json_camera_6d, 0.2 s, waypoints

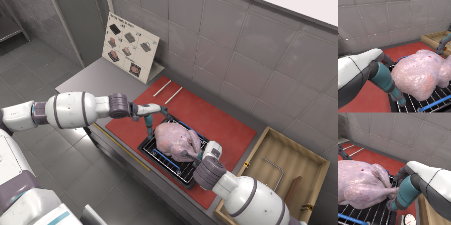R 147 194 905, -20 39 90, 66 -62 42, 74, tips 21 11 153, 30 105 155, 6 105 155. L -47 70 997, 33 74 59, -65 63 -43, 119, tips 21 12 152, 30 -129 154, 6 -128 154. Base. Camera 986, 1 -56 -83
{"right": {"position": [0.147, 0.194, 0.905], "rotation": [-0.723, -0.677, 0.139, 0.662, -0.622, 0.419], "gripper": 0.074, "thumb": [0.021, 0.011, 0.153], "index": [0.030, 0.105, 0.155], "middle": [0.006, 0.105, 0.155]}, "left": {"position": [-0.047, 0.070, 0.997], "rotation": [0.688, 0.242, -0.684, -0.648, 0.629, -0.430], "gripper": 0.119, "thumb": [0.021, 0.012, 0.152], "index": [0.030, -0.129, 0.154], "middle": [0.006, -0.128, 0.154]}, "base": [0.000, 0.000, 0.000]}

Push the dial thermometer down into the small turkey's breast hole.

{"right": {"position": [0.161, 0.191, 0.871], "rotation": [-0.718, -0.672, 0.179, 0.675, -0.611, 0.414], "gripper": 0.067, "thumb": [0.021, 0.016, 0.153], "index": [0.030, 0.100, 0.155], "middle": [0.006, 0.100, 0.155]}, "left": {"position": [-0.067, 0.040, 0.974], "rotation": [0.688, 0.242, -0.685, -0.649, 0.628, -0.430], "gripper": 0.118, "thumb": [0.021, 0.012, 0.153], "index": [0.030, -0.128, 0.154], "middle": [0.006, -0.127, 0.154]}, "base": [0.000, 0.000, 0.000]}
